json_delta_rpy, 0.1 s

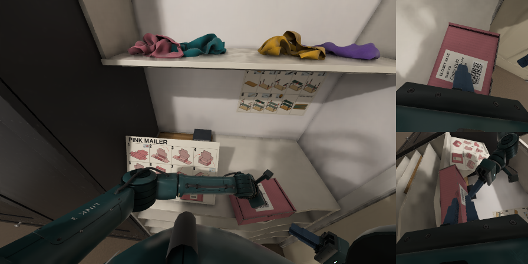R 222 -357 854, 66 74 -14, 17 4 99, 16. L 355 -286 859, 20 -60 -78, -98 -14 -14, 0. Base. Head -5 40. Camera 114 -6 1420, 76 -6 -64, -8 -100 0

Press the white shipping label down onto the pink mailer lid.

{"right": {"position": {"x": -12.0, "y": 1.6, "z": -1.9}, "rotation": {"roll": 0.9, "pitch": -0.7, "yaw": 0.0}}, "left": {"position": {"x": -0.4, "y": 0.1, "z": -5.0}}}
